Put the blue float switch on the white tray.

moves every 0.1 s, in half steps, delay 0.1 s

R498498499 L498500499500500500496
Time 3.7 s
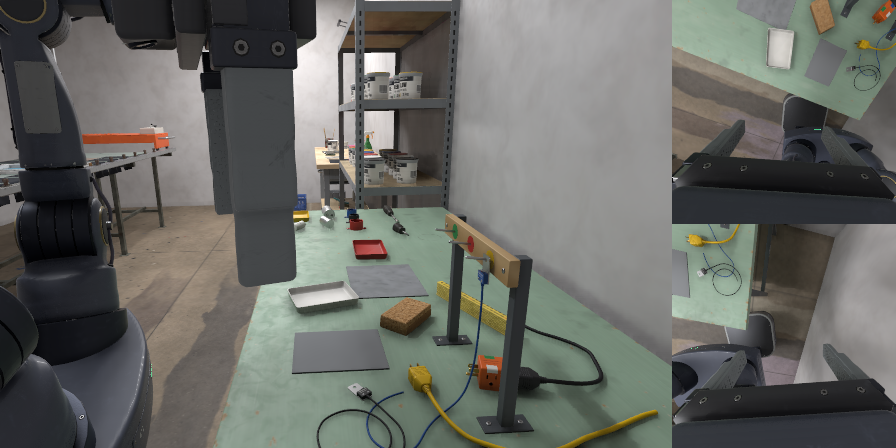C515 R490515300500600500534500406110e412465293 L455502452500600500534500406110e386461421

L509506491500500496500
L526518479502502487489
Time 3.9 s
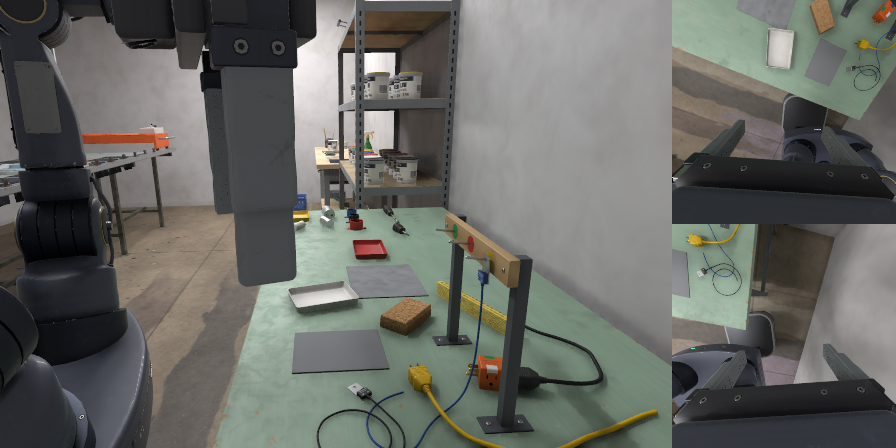C515 R490515300500600500534500406110e412465293 L456502452500600500534500406110e386461421

R497500501 L548532461506504478500
L565542447507506472483
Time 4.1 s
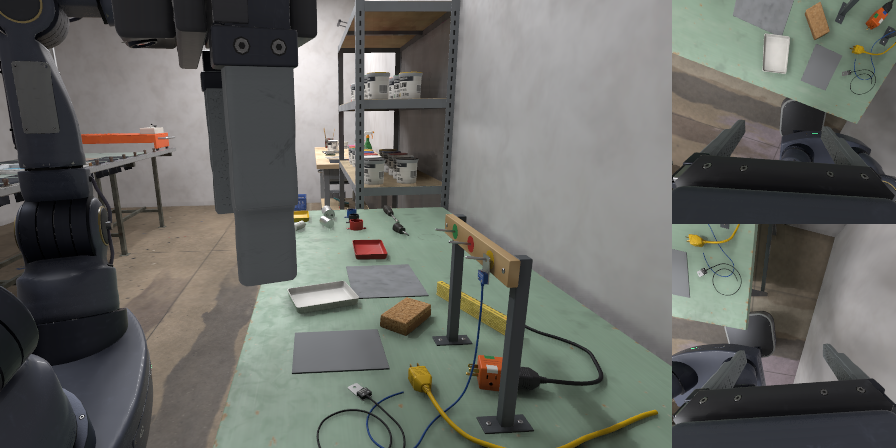C515 R490515300500600500534500406110e412465293 L459505450505600501533499406102e385461421

L577548437507508466500
L584552431507508461492
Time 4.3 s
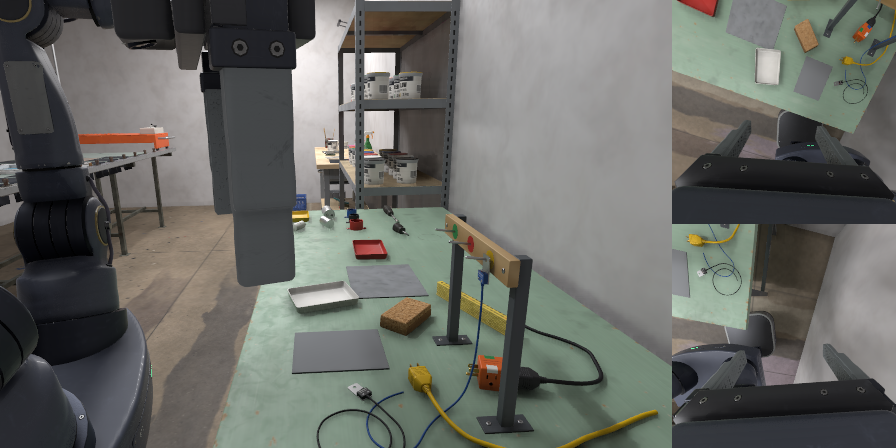C515 R490515300500600500534500406110e412465293 L466509444515599503531498405092e383461419

L584554429507508461500
L584552431507508461493
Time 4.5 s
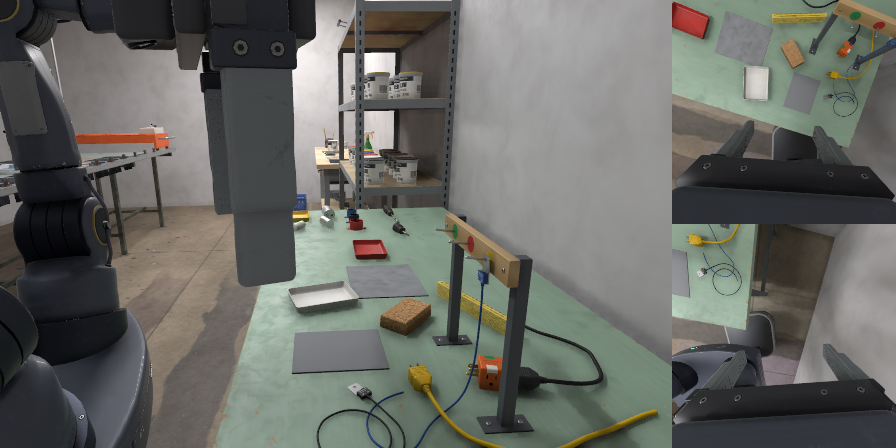C515 R490515300500600500534500406110e412465293 L475515437529596505527497404084e382461417

L585552432507508461500
L584552429507508461493
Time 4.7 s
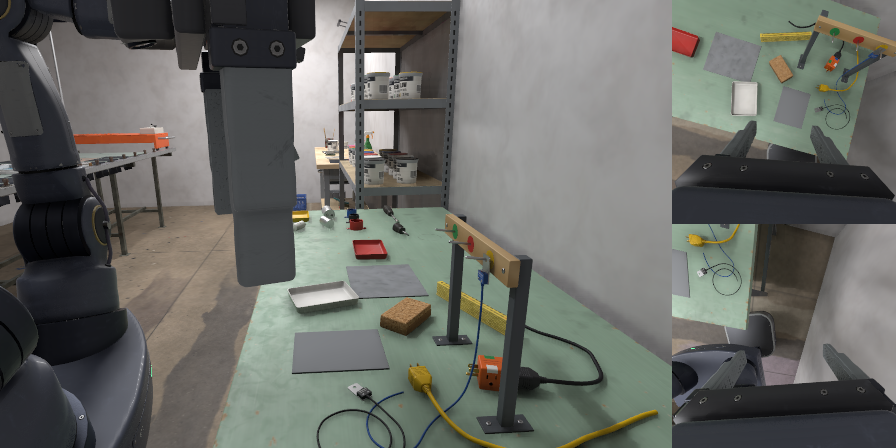C515 R490515300500600500534500406110e412465293 L483521429541591506524496403077e382461414

L584550429507508461500
L584550429506508459492
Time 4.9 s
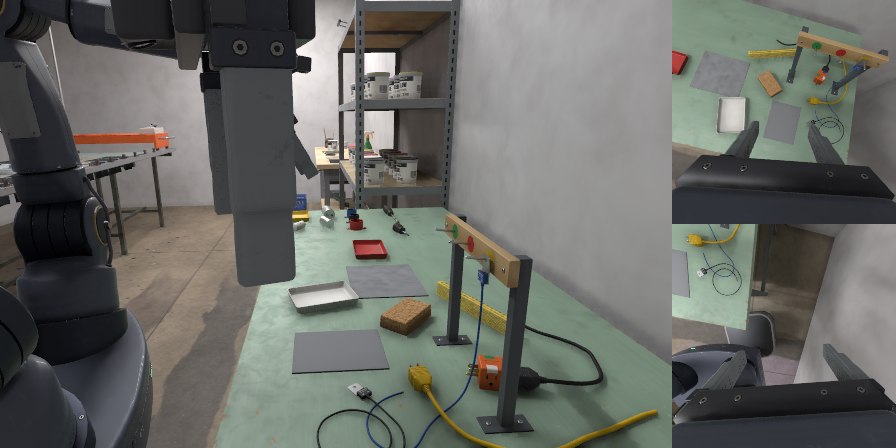C515 R490515300500600500534500406110e412465293 L492526422552585507521496402070e385461409

L582550430506508459500
L582550430507508461493
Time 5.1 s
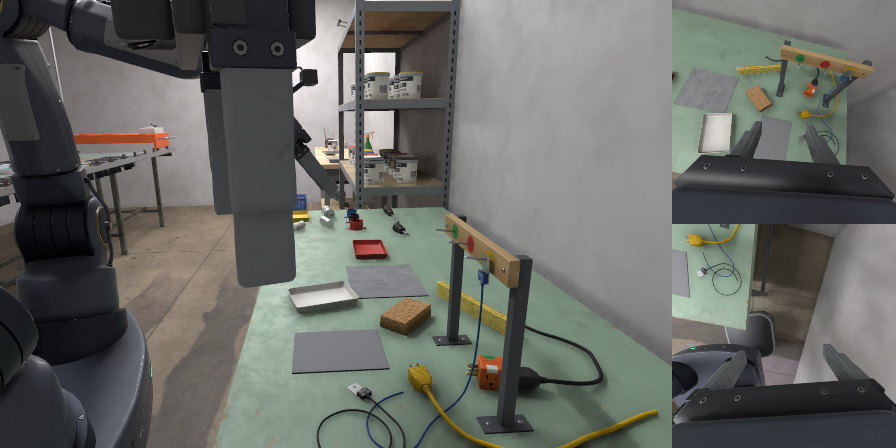C515 R490515300500600500534500406110e412465293 L501531415564577508518495402062e388461404

L582548430507508461500
L582548430507508461493
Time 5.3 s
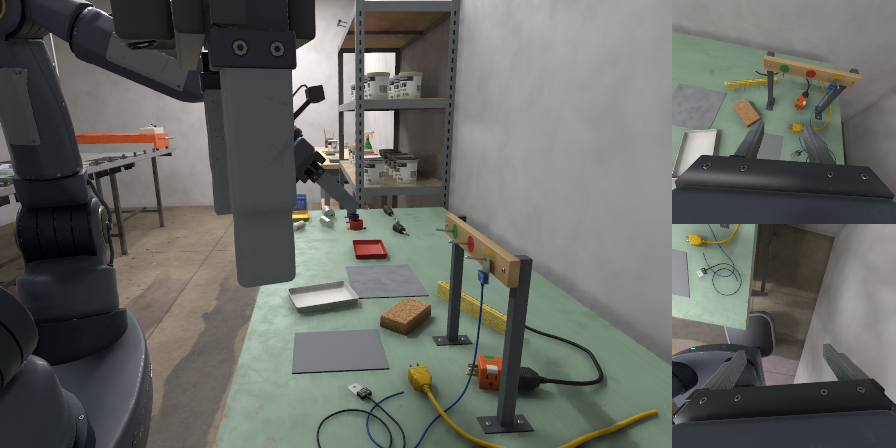C515 R490515300500600500534500406110e412465293 L509537407573567508514496401055e394462398

L580546430507508461500
L578546429507508461493
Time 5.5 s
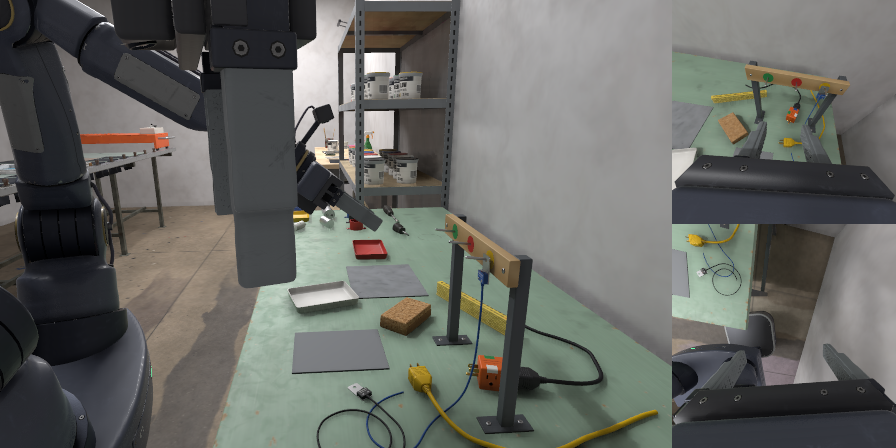C515 R490515300500600500534500406110e412465293 L518542400582557508512497401048e402465392

L578548429506508463500
L574546433506508465497
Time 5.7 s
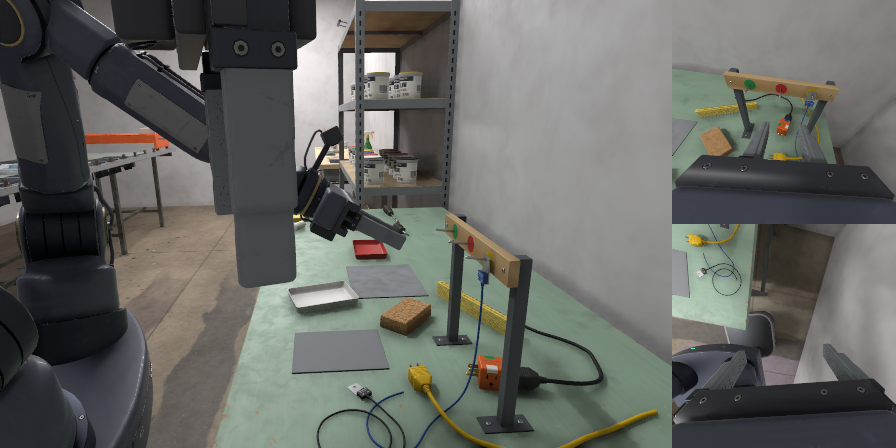C515 R490515300500600500534500406110e412465293 L526546393589545507509498400041e411470384

L562540443504508469500
L544528459502506477500e551554458
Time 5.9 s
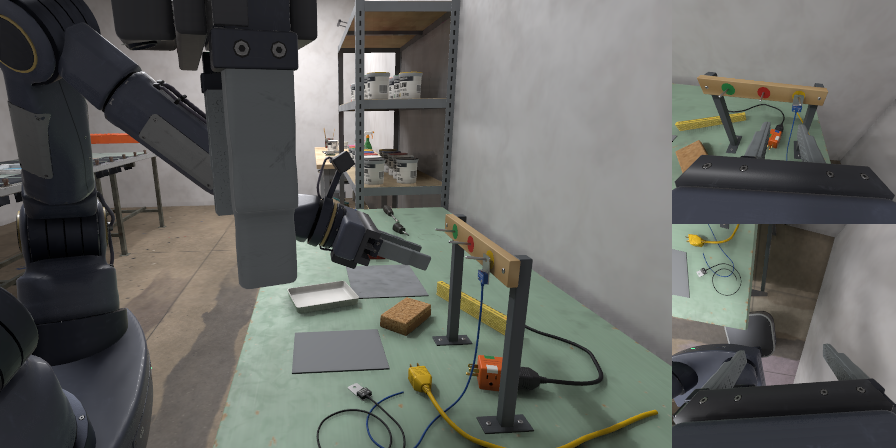C515 R490515300500600500534500406110e412465293 L533551386594535505506499400038e419477375

L525516476502504486500e533534478
L509506491
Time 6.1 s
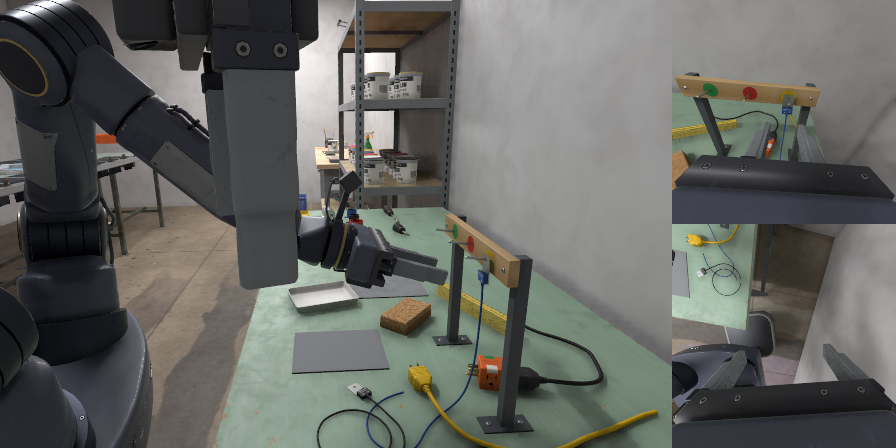C515 R490515300500600500534500406110e412465293 L538554382596528504504499400038e424483370

hold
hold
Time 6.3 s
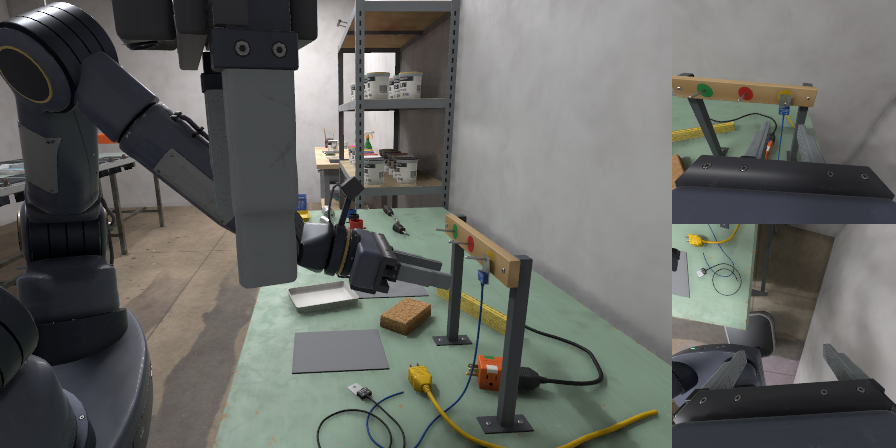C515 R490515300500600500534500406110e412465293 L538554381596526504504500400038e426485369

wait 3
L497496501
hold
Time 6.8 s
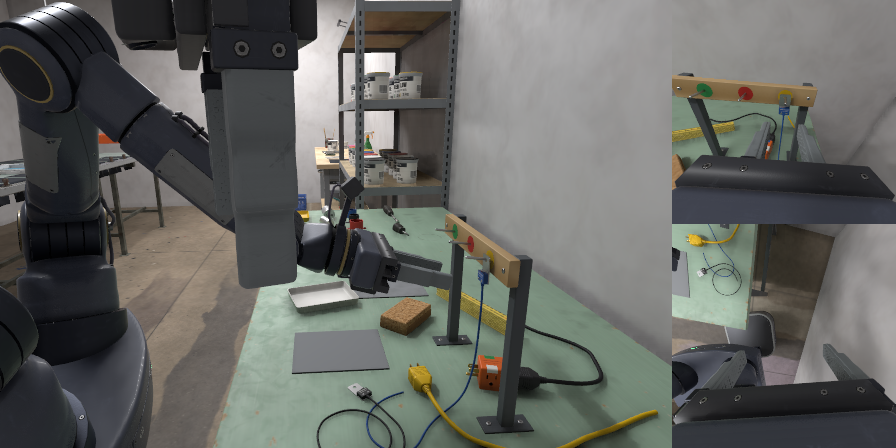C515 R490515300500600500534500406110e412465293 L538554381596526503503500400038e426485370

L497496501
hold
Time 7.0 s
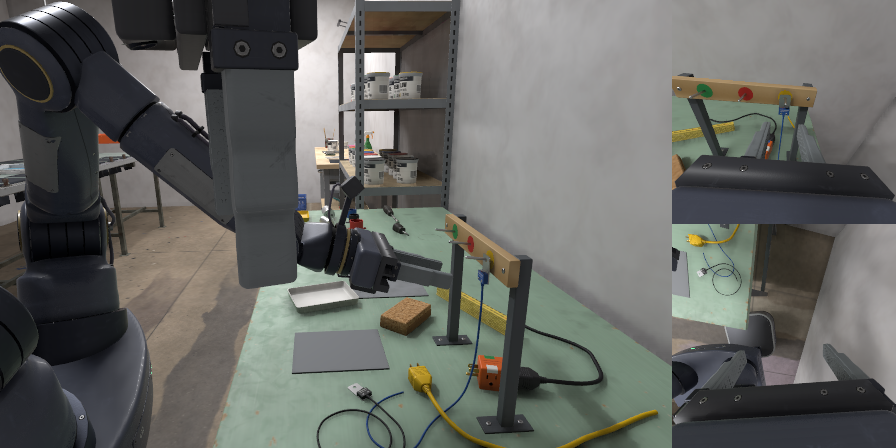C515 R490515300500600500534500406110e412465293 L538554381596526503503500400038e426484370

hold
L513502502
L530506503501498498500
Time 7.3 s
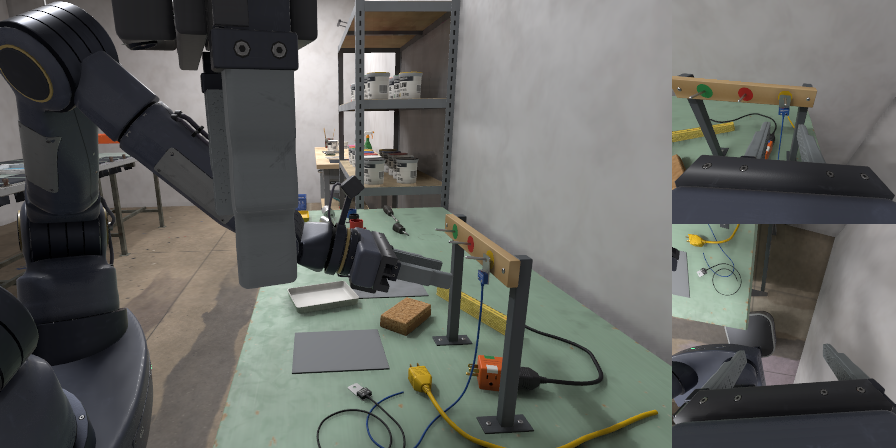C515 R490515300500600500534500406110e412465293 L538554381596526503503500400038e426484370

L545510504
L547510503500498500500
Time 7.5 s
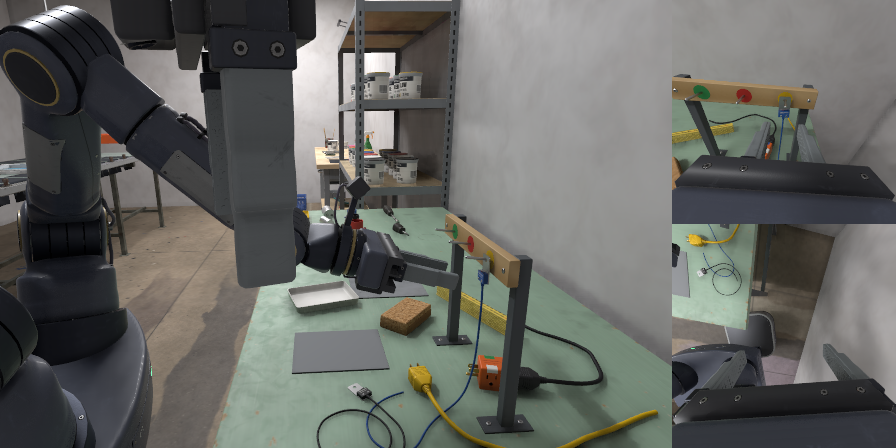C515 R490515300500600500534500406110e412465293 L541555381596526504504500400038e428486369

L542508505500498500500
L529502505
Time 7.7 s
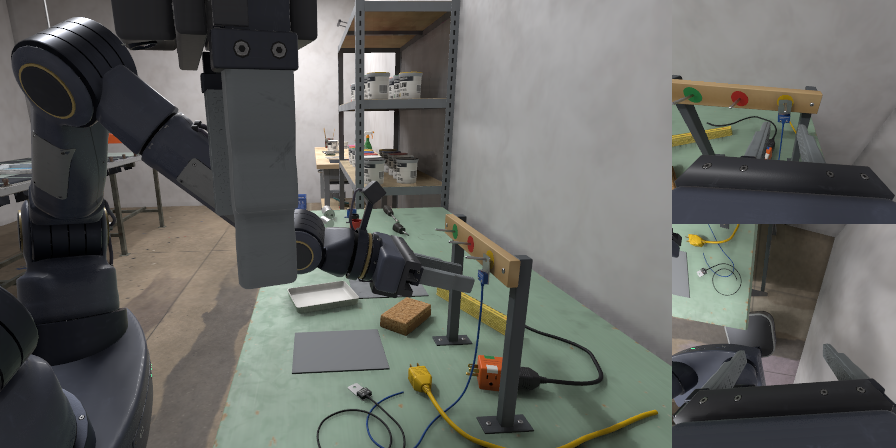C515 R490515300500600500534500406110e412465293 L547556382596526505505500400038e432489369

L522498504
L519496502
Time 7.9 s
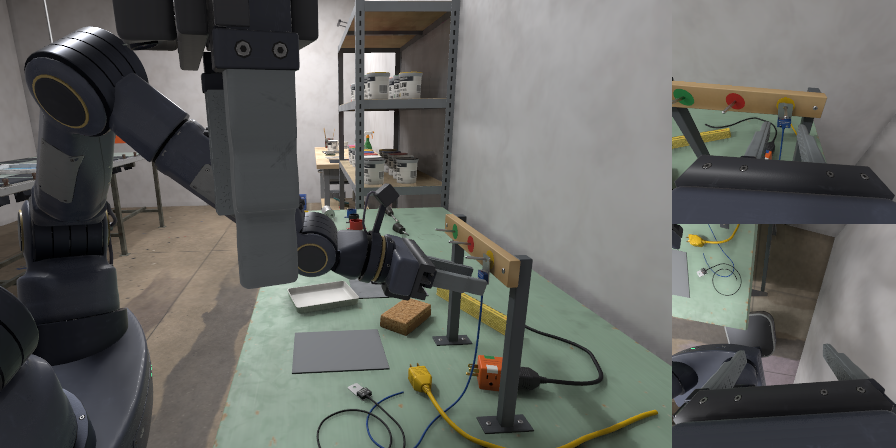C515 R490515300500600500534500406110e412465293 L550557382596526505505500400038e434491369

L511498501
L502498501
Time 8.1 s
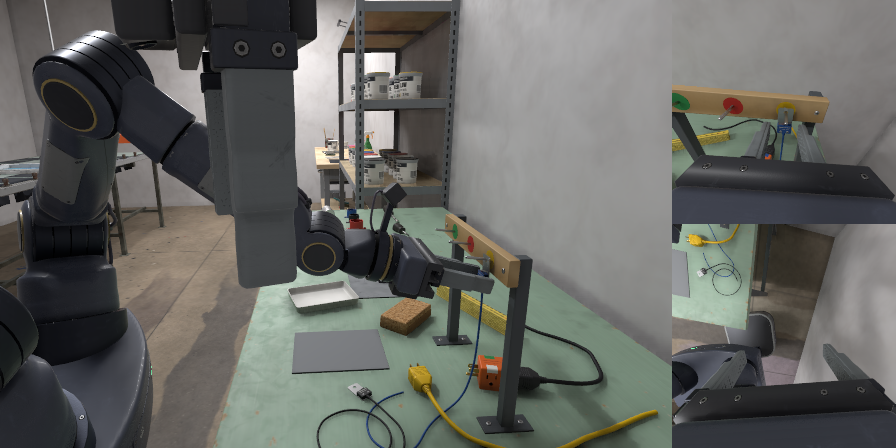C515 R490515300500600500534500406110e412465293 L553556382596526505505500400038e436492369

R497498501
L496498503498500499462
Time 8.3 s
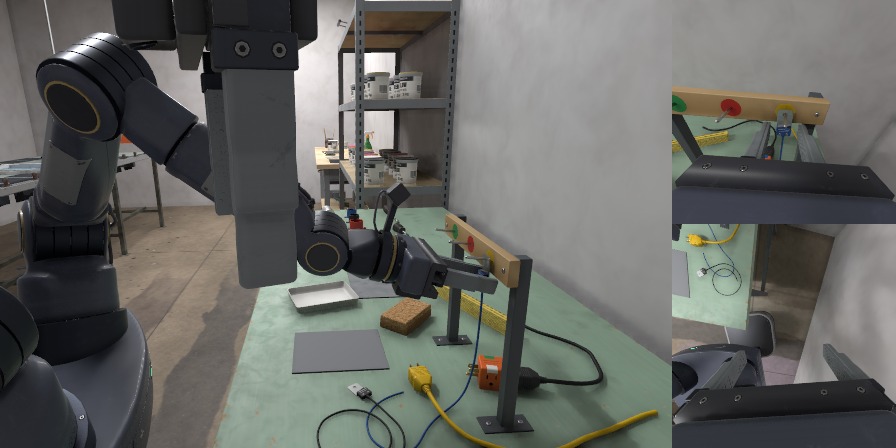C515 R490515300500600500534500406110e412465293 L553556382596526505505500400038e436492369

hold
hold
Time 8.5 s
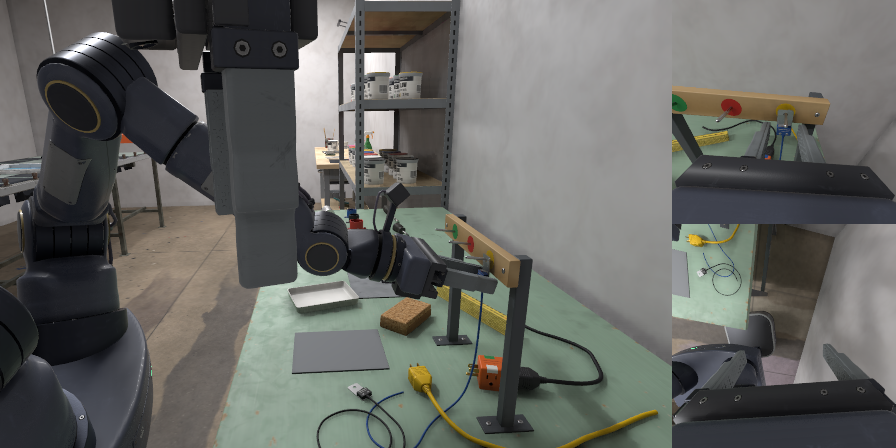C515 R490515300500600500534500406110e412465293 L553556382597526505505500400038e436492370

hold
hold
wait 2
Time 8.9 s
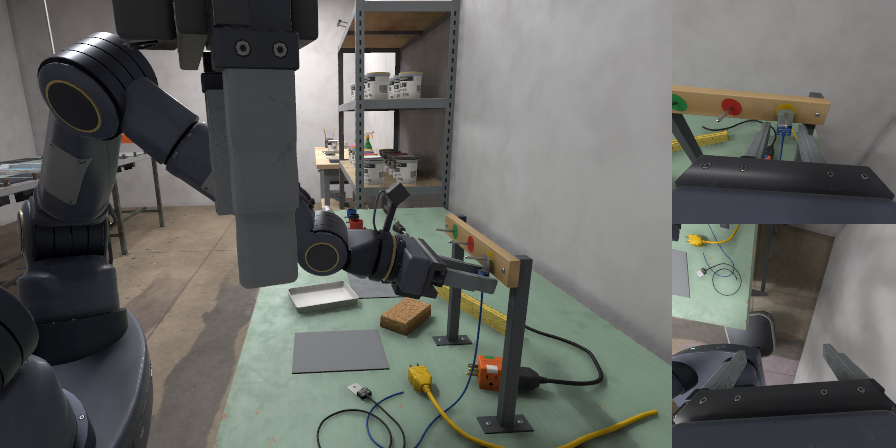C515 R490515300500600500534500406110e412465293 L553556382597526505505500400038e436492370

hold
hold
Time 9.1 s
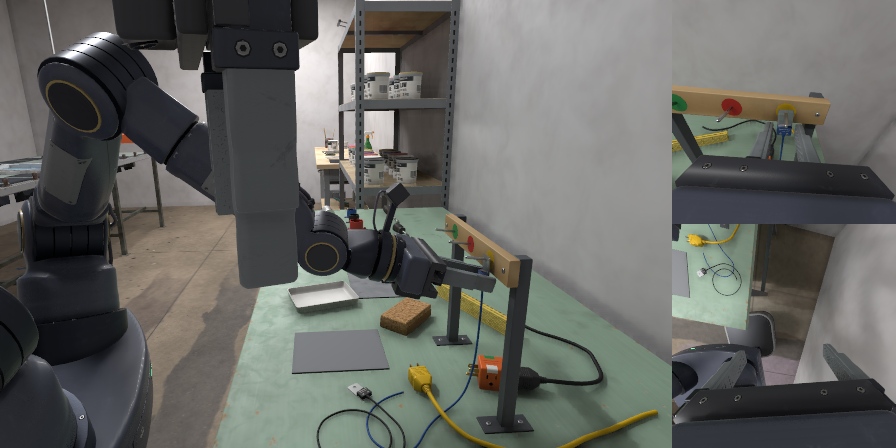C515 R490515300500600500534500406110e412465293 L553556382597526505505500400023e436492370

hold
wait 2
L485498499
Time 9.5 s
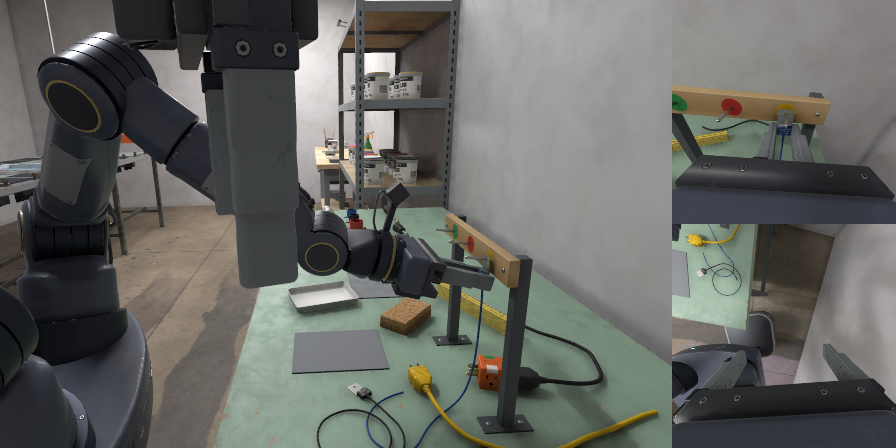C515 R490515300500600500534500406110e412465293 L553556382597526505505500400019e436492370

L472496498502500501500
L464494496
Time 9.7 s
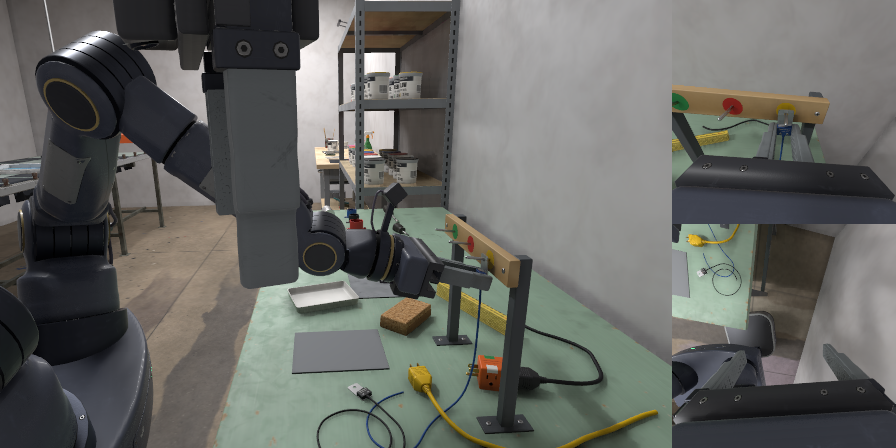C515 R490515300500600500534500406110e412465293 L552556382597525505505500400019e436492370

L461494497
L456492499
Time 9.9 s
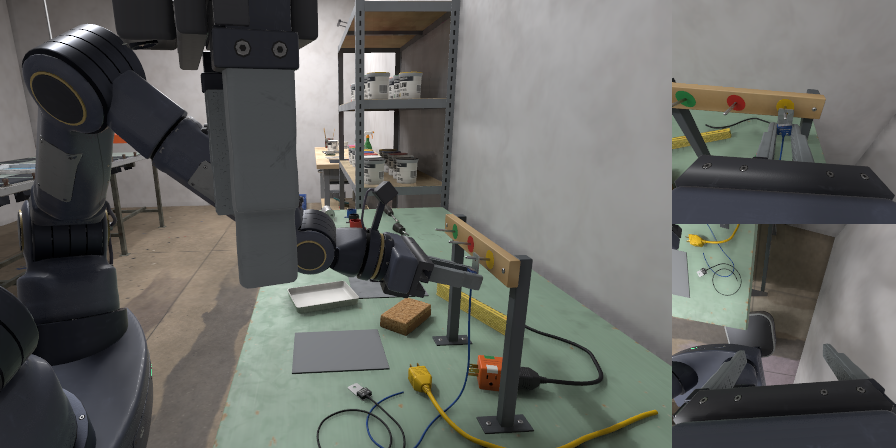C515 R490515300500600500534500406110e412465293 L548556382596526505505500400019e433490369

L452496504
L453512533499498511500
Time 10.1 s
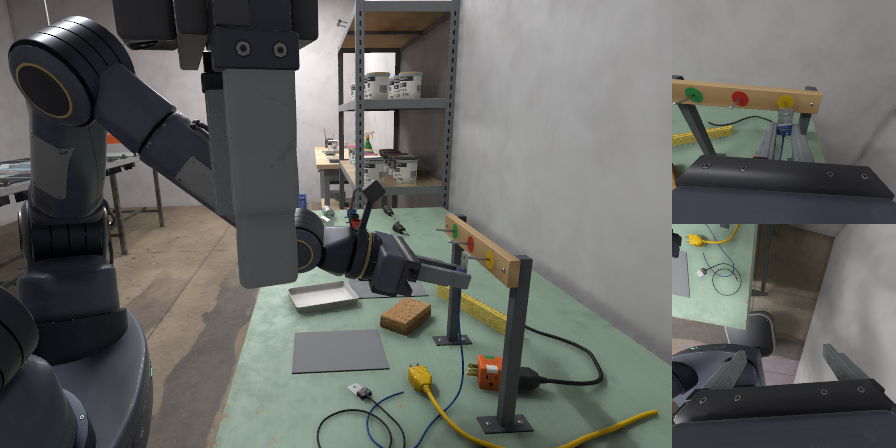C515 R490515300500600500534500406110e412465293 L544555382596526505505501400019e431488369

L464532567499496521500
L482548593497494530500
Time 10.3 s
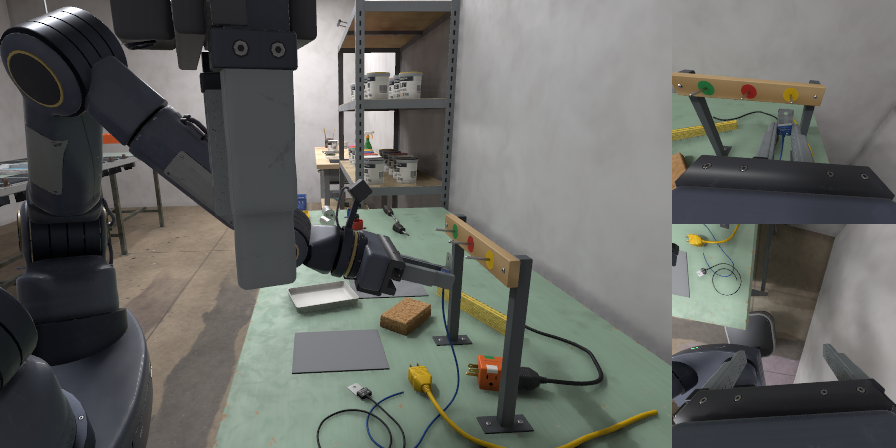C515 R490515300500600500534500406110e412465293 L540557385595531506506501400019e428486370

L497560600496494531500
L505564602495492533500
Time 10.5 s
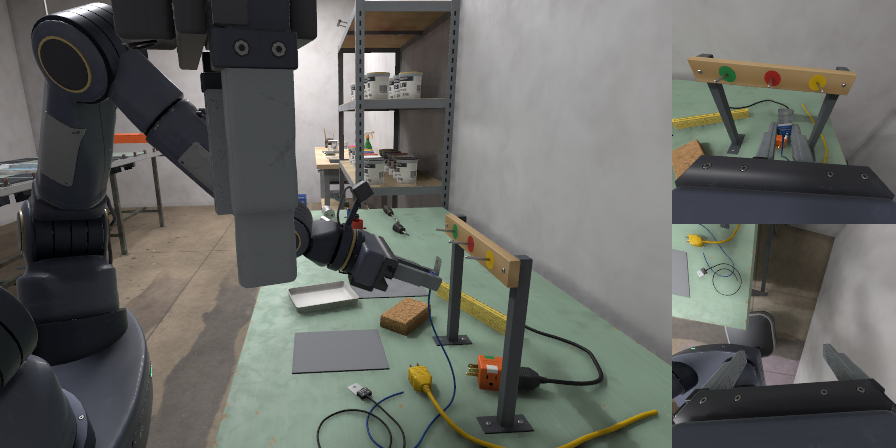C515 R490515300500600500534500406110e412465293 L538563395591541508508501400019e431482378

L508562599495492533500
L509560602495492533500
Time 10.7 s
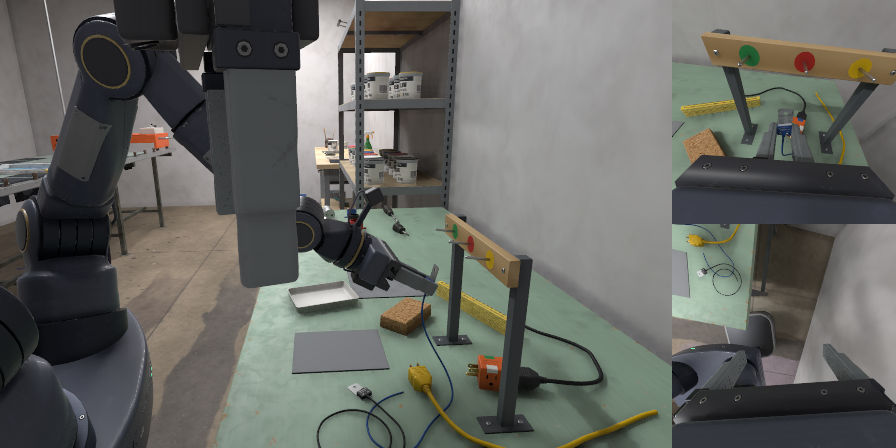C515 R490515300500600500534500406110e412465293 L540570406585551510511500401019e436481387

L508554599494490531500
L506544600493486528500
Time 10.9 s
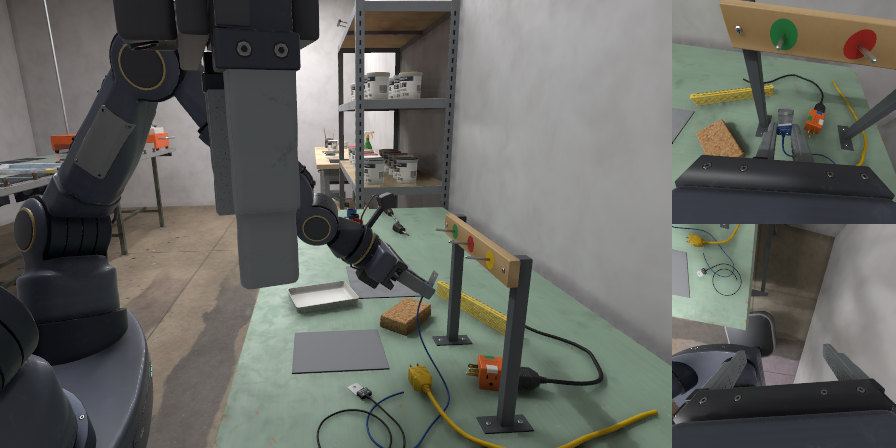C515 R490515300500600500534500406110e412465293 L541576416578561511514500401019e442482397

L502536598492482525500
L500524598492480521500
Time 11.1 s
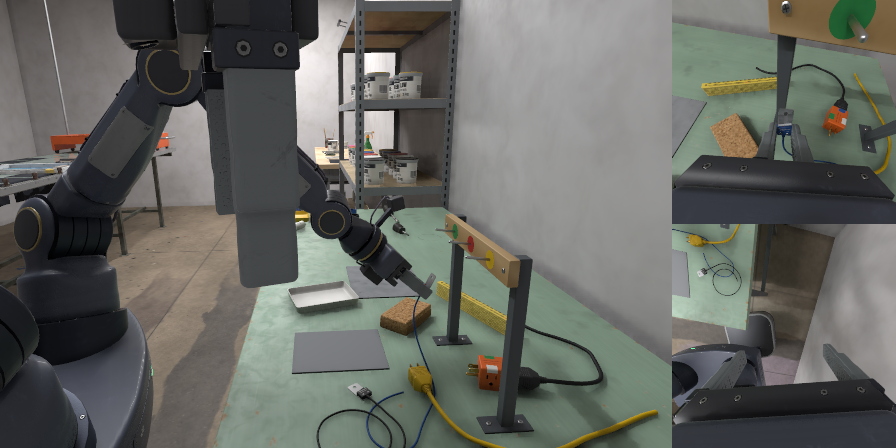C515 R490515300500600500534500406110e412465293 L542581426571569514519500402019e445484405

L498518597491476518500
L498508592493474514500
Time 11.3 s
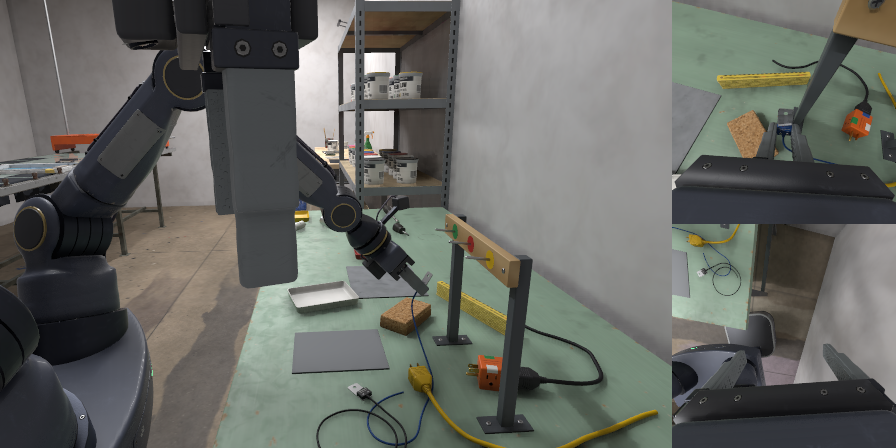C515 R490515300500600500534500406110e412465293 L542583436565574517527499404019e448486411

L497504590493472514500
L496500587494472513500
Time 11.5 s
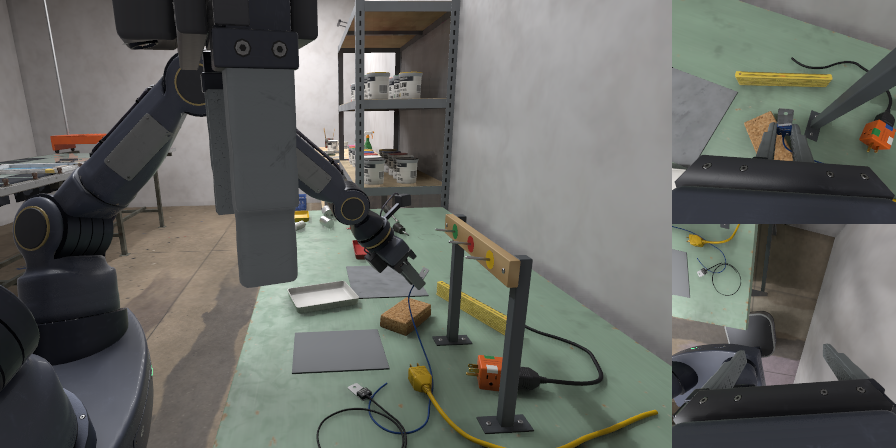C515 R490515300500600500534500406110e412465293 L542584445559578521536498407019e450487415

L495502586494472513500
L494500583494474513500
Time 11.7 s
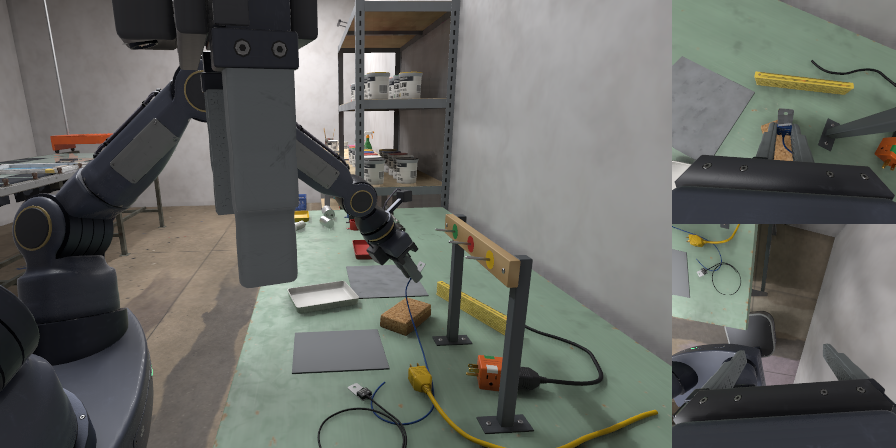C515 R490515300500600500534500406110e412465293 L542584454553581525545498411019e451489417

L492500582492472512500
L485502577492472512500
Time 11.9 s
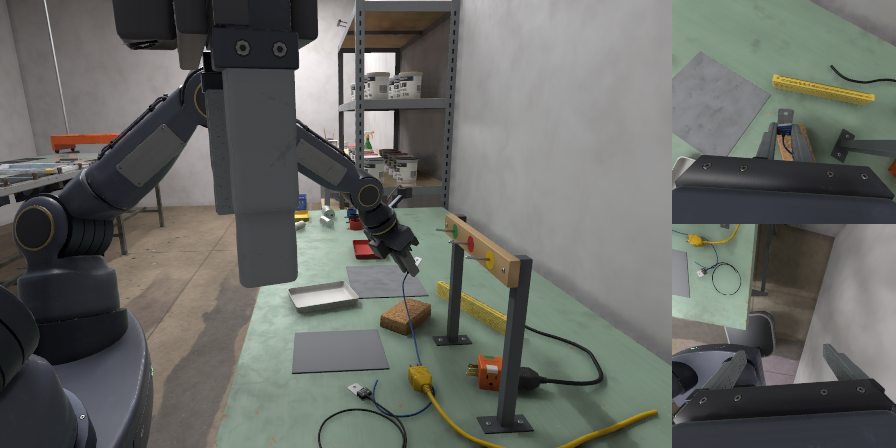C515 R490515300500600500534500406110e412465293 L542584463547584527553498415019e453492420

L480504570492472512500
L473504558490470511500
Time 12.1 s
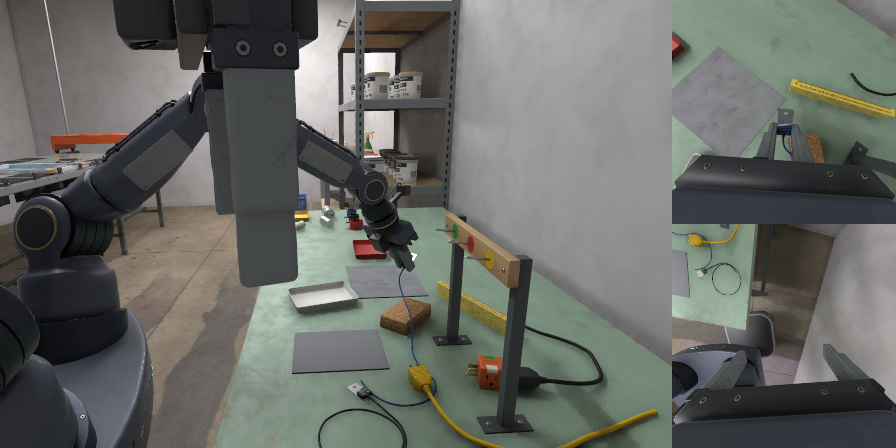C515 R490515300500600500534500406110e412465293 L541585471540587529562498421019e455495422

L464506547488470512500
L452506537486468511500
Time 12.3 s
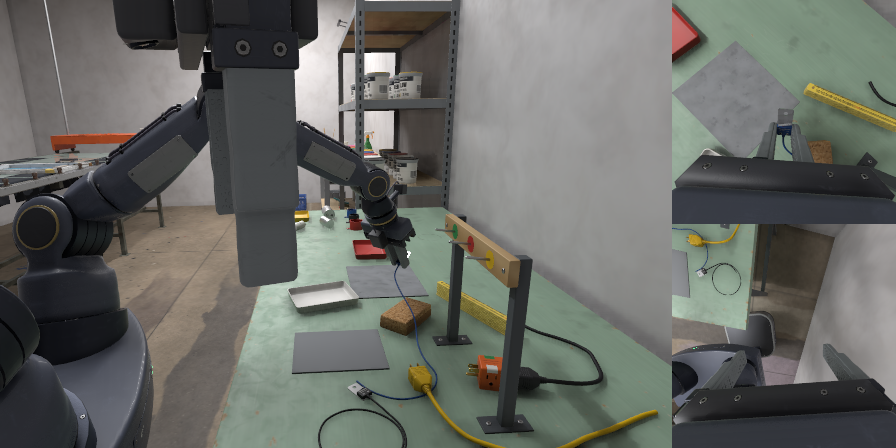C515 R490515300500600500534500406110e412465293 L538586476533589530570498429019e457497425

L442508524484468510500
L431510509484468510500
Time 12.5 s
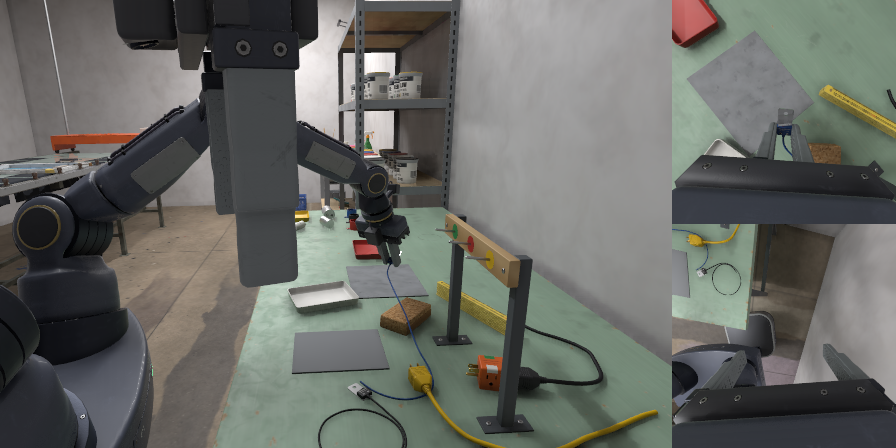C515 R490515300500600500534500406110e412465293 L533587480526592529578497437019e457498427

L423512499482468509500
L418514490480468508500
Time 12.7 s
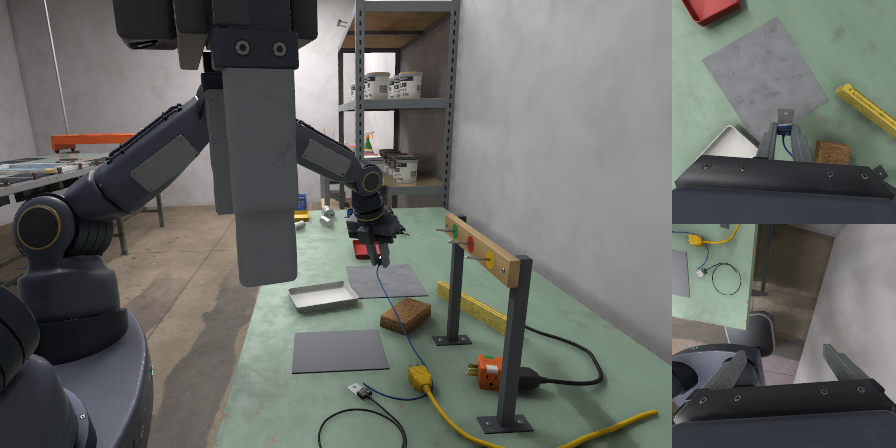C515 R490515300500600500534500406110e412465293 L526588480520595526584497446019e456497427

L416514486480466510500
L414514486480466510500
